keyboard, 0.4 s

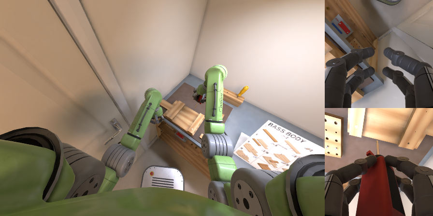R 250 567 450, 5 97 24, -93 -5 37, 10, tips 20 -10 143, 18 16 145, -18 25 146, -18 -21 145. L -45 674 344, 1 100 0, -98 1 -20, 13, tips 18 15 147, 18 -15 147, -18 -14 147, -18 14 147. Base. Camera 793, 0 84 55, 100 0 0

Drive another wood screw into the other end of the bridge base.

R> d66 f7 s7 l1 x10 L> a1 B -1 0 0.0
